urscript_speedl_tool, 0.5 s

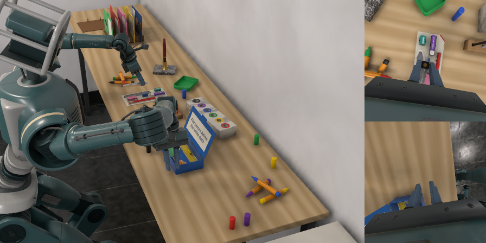R -32 946 1201, 9 97 -24, -93 0 -37, 21. L -180 945 1805, 36 93 11, 28 0 -96, 21. Base. Camera 1020, 0 54 84, 100 0 0

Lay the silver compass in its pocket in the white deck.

speedl(in_tool([0.000, 0.000, 0.000, 0.00, 0.00, 0.00]), a=5) # right
rq_move(205) # right
speedl(in_tool([-0.005, -0.037, 0.050, 0.07, 0.00, -0.16]), a=5) # left
rq_move(255) # left
set_base([0.000, 0.000, 0.000])
